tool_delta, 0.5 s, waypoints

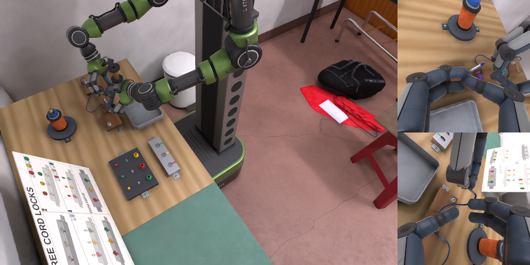R -370 897 780, 22 54 -81, -40 -71 -58, 12, tips 0 -16 130, 12 14 131, -12 14 130. L -344 909 741, -74 68 1, -23 -27 93, 0, tips 0 5 128, 12 -4 131, -12 -4 130. Base. Camera 1018, 0 83 56, 100 0 0

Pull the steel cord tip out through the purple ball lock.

R516509511494491482501t500500500i500500500m500500500 L499500501500501500500t500499499i500502499m500502499 B500500500
